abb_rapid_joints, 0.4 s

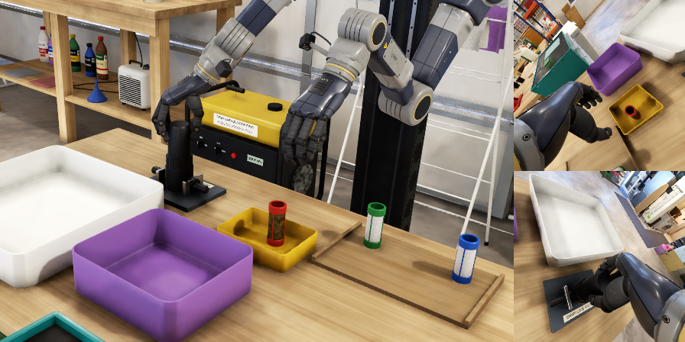R joints 48 41 -74 97 4 -100 79, 508 -274 939, 1 0 -100, 61 -79 0, 41, tips 14 20 124, 22 74 126, 4 76 126, -13 67 121, -28 70 110. L joints -27 38 16 87 -8 -87 -5, 576 59 1008, 0 -1 -100, -97 23 0, 56, tips 15 -11 125, 21 -83 126, 3 -82 126, -13 -83 121, -27 -84 109. Torso joints 660. Base. Camera 1531 510 1429, -79 -45 -41, -51 86 5
T_ROB_R: MoveAbsJ [47.8,41.4,-74.2,97.0,3.5,-100.4,78.5], vmax, fine, tool0;
T_ROB_R: g_MoveTo 40.7;
T_ROB_R: Set_thumb [14.5,19.6,124.3];
T_ROB_R: Set_index [21.8,74.4,125.5];
T_ROB_R: Set_middle [4.3,76.3,125.8];
T_ROB_R: Set_ring [-12.7,66.6,120.8];
T_ROB_R: Set_little [-27.6,70.1,109.6];
T_ROB_L: MoveAbsJ [-26.7,38.1,16.0,87.4,-7.9,-86.9,-4.7], vmax, fine, tool0;
T_ROB_L: g_MoveTo 56.3;
T_ROB_L: Set_thumb [14.7,-11.1,124.6];
T_ROB_L: Set_index [21.2,-82.7,126.1];
T_ROB_L: Set_middle [3.4,-82.3,125.5];
T_ROB_L: Set_ring [-12.6,-82.5,121.5];
T_ROB_L: Set_little [-27.4,-84.5,109.0];
Set_torso [659.9];
Set_base [0.0,0.0,0.0];

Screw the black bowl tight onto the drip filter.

T_ROB_R: MoveAbsJ [46.5,41.7,-73.0,96.0,3.6,-102.2,80.1], vmax, fine, tool0;
T_ROB_R: g_MoveTo 37.6;
T_ROB_R: Set_thumb [14.7,18.5,124.3];
T_ROB_R: Set_index [21.8,75.4,125.6];
T_ROB_R: Set_middle [4.3,77.3,125.8];
T_ROB_R: Set_ring [-12.7,67.6,120.8];
T_ROB_R: Set_little [-27.6,71.1,109.6];
T_ROB_L: g_MoveTo 56.7;
T_ROB_L: Set_thumb [14.8,-11.2,124.7];
T_ROB_L: Set_little [-27.4,-84.6,109.0];
Set_base [0.0,0.1,0.0];
